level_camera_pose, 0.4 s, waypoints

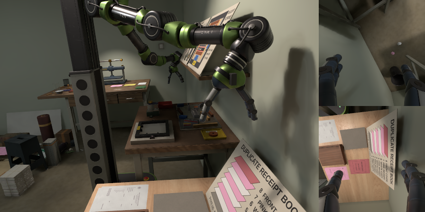R 188 220 580, 0 100 0, 100 0 -1, 126, tips 0 -75 146, 12 74 147, -12 74 147. L 125 345 1910, 11 99 -6, -84 13 53, 126, tips 0 75 145, 12 -74 147, -12 -74 147. Base. Camera 473, -2 29 96, 100 7 0
R547555395500600500600500499126t500500500i500500500m500500500 L531586728511599494416513553126t500500500i500500500m500500500 B500500500

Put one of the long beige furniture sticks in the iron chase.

L512588716508599494431510571126
